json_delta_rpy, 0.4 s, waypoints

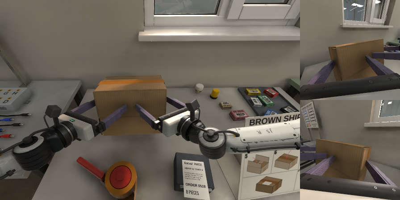R 541 -14 198, 80 54 -24, 52 -84 -15, 127. L 530 155 198, 85 -46 -24, -44 -89 14, 125. Base. Head 0 43. Camera 153 0 575, 73 0 -68, 0 -100 0

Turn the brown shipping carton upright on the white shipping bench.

{"right": {"position": {"x": 5.0, "y": 4.0, "z": 26.7}, "rotation": {"roll": 0.2, "pitch": 14.6, "yaw": -0.1}, "grip": 0.98}, "left": {"position": {"x": 10.4, "y": -8.1, "z": 27.2}, "rotation": {"roll": -1.4, "pitch": 15.0, "yaw": -3.8}, "grip": 0.96}}
